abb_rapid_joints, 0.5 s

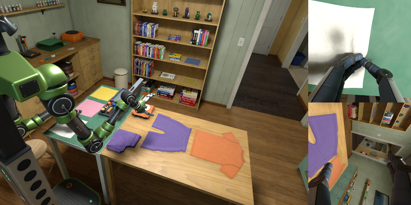R joints 18 12 123 -13 -100 -20, 623 -417 1120, 91 -27 -31, 38 25 89, 126, tips 0 -75 146, 12 74 147, -12 74 147. L joints -6 -16 115 38 -88 107, 366 125 819, 0 2 -100, 15 -99 -2, 0, tips 0 8 147, 12 -1 148, -12 -1 147. Torso joints 658. Base. Camera -300 -907 1895, 72 37 -58, 50 -87 6
T_ROB_R: MoveAbsJ [17.8,11.7,122.8,-12.5,-100.4,-19.6], vmax, fine, tool0;
T_ROB_R: g_MoveTo 126.1;
T_ROB_R: Set_thumb [0.0,-74.8,145.6];
T_ROB_R: Set_index [11.5,73.6,146.7];
T_ROB_R: Set_middle [-11.5,73.6,146.7];
T_ROB_L: MoveAbsJ [-5.9,-16.2,114.8,37.6,-87.7,106.6], vmax, fine, tool0;
T_ROB_L: g_MoveTo 0.0;
T_ROB_L: Set_thumb [0.0,8.4,147.2];
T_ROB_L: Set_index [11.5,-1.4,147.5];
T_ROB_L: Set_middle [-11.5,-1.2,147.4];
Set_torso [658.2];
Set_base [0.0,0.0,0.0];

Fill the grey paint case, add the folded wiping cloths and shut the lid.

T_ROB_R: MoveAbsJ [17.8,11.7,122.9,-12.5,-100.5,-19.6], vmax, fine, tool0;
T_ROB_L: MoveAbsJ [-5.9,-16.2,114.7,37.2,-87.9,106.6], vmax, fine, tool0;
T_ROB_L: Set_thumb [0.0,-15.2,133.1];
T_ROB_L: Set_index [11.5,16.7,137.7];
T_ROB_L: Set_middle [-11.5,14.9,138.4];
